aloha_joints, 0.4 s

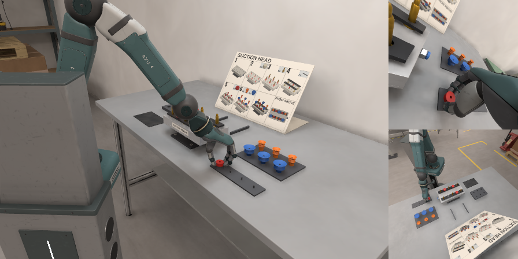R joints 81 10 135 -3 0, 146 -434 20, 0 0 -100, 16 -99 0, 21, tips 15 28 124, 24 64 125, 7 62 125. Torso joints 529. Base. Camera -639 -385 511, 90 4 -43, 4 -100 -1
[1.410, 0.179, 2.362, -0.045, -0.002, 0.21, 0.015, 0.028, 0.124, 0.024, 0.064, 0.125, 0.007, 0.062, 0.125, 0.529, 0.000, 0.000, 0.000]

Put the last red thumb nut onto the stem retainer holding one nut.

[1.404, 0.101, 2.343, 0.053, -0.001, 0.05, 0.016, 0.040, 0.121, 0.023, 0.059, 0.123, 0.006, 0.057, 0.123, 0.529, 0.000, 0.000, 0.000]
